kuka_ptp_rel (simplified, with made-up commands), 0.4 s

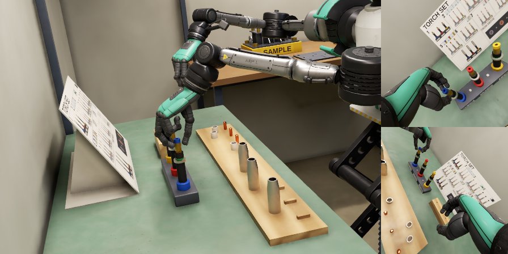R joints 87 72 -66 103 91 -68 -1, 530 -288 183, 0 0 -100, 85 52 0, 29, tips 15 25 124, 23 69 126, 6 69 125, -10 40 66, -21 39 59. L joints 94 31 -80 80 62 -70 42, 647 93 141, -1 1 -100, -99 16 1, 17, tips 16 -31 124, 24 -63 125, 6 -63 125, -10 -42 58, -22 -41 53. Torso joints 250. Base. Camera 774 1107 519, -15 -93 -32, -97 20 -12

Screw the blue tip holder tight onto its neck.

R: PTP_REL {A1 0.08, A2 0.01, A3 0.04, A4 0.08, A5 -0.01, A6 -0.09, A7 0.09}
R: GRIP(29.0)
L: PTP_REL {A1 2.30, A2 -14.19, A3 -2.78, A4 -12.62, A5 -9.27, A6 -23.95, A7 39.96}
L: GRIP(17.6)
L: SET_ring({ring_x 0.1, ring_y 2.5, ring_z 6.2})
L: SET_little({little_x 0.4, little_y 2.4, little_z 5.4})
